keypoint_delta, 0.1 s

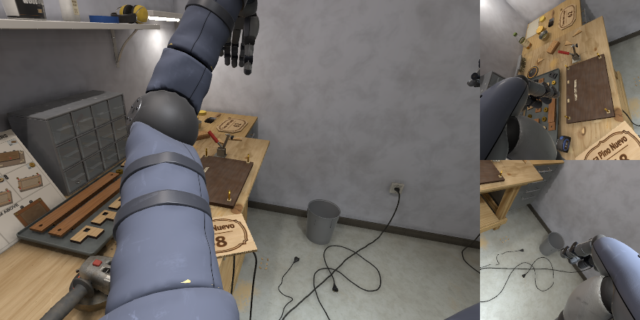R 508 82 520, 0 100 0, -15 0 99, 96, tips 15 -12 123, 21 106 124, 4 106 125, -13 107 122, -28 104 102. L 9 73 608, 0 100 0, 15 0 -99, 96, tips 15 12 123, 21 -106 124, 4 -106 125, -13 -107 122, -28 -104 102. Base. Camera 586, 2 45 90, 100 -4 0

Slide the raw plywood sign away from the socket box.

R499499497500500502500499502 L500499498499501500499500500 B542501535
